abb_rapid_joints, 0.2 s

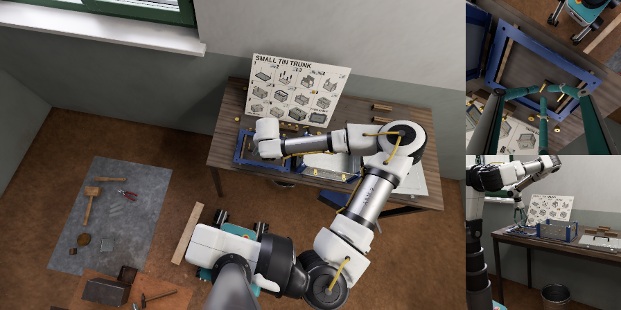R joints 107 22 -123 126 73 -62 12, 481 12 69, 20 2 -98, -9 100 0, 21, tips 0 -17 199, 15 8 200, -14 9 199. Torso joints 400. Base. Camera 44 11 1049, 34 11 -93, 29 -96 0
MoveAbsJ [106.8,21.5,-123.0,125.9,73.0,-61.7,12.4], vmax, fine, tool0;
g_MoveTo 20.7;
Set_thumb [0.0,-17.0,199.5];
Set_index [14.6,8.1,199.7];
Set_middle [-14.1,8.5,199.4];
Set_torso [400.2];
Set_base [0.0,0.0,0.0];

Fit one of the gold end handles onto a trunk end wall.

MoveAbsJ [104.8,20.7,-124.1,124.8,70.7,-61.3,12.8], vmax, fine, tool0;
g_MoveTo 21.1;
Set_thumb [0.0,-16.8,199.8];
Set_index [14.9,8.2,199.8];
Set_middle [-14.4,8.8,199.5];
Set_base [-0.1,-0.1,0.0];
